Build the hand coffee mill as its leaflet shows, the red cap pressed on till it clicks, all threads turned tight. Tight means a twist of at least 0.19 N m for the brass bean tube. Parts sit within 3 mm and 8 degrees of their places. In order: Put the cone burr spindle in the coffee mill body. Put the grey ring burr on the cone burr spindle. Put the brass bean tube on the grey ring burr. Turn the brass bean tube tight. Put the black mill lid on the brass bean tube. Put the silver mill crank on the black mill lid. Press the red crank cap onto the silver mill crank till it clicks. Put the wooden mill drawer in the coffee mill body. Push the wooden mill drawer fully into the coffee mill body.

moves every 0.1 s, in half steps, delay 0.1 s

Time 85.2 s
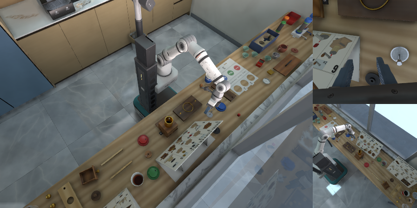C559 R596771396476593471537537585044e554697485

R570518460513412534500
R560510443515414536500
R547508423516416538500
R534512414517416539500
R525528418518418541500
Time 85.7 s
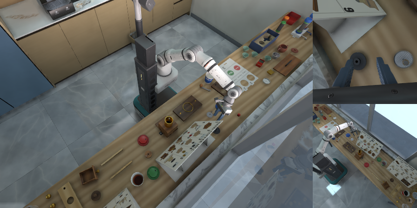C559 R608774381472589464465525590044e567714473

R519544432517422539500
R513550458515436533500
R505542479511454524500
R501524494506476513500
hold
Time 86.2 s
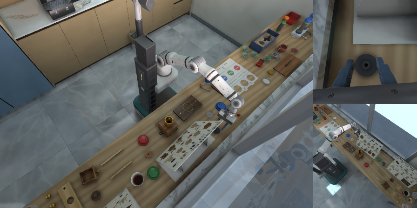C559 R611784371468586460423501564044e572726466

hold
hold
hold
R500512500
R500528500
R500542500
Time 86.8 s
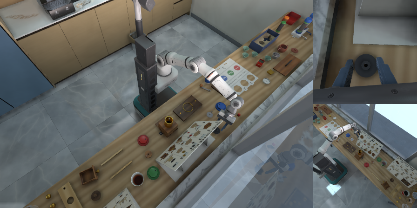C559 R611786371468586460423501564044e572726466

R500544500
R500538500
R500530500
hold
hold
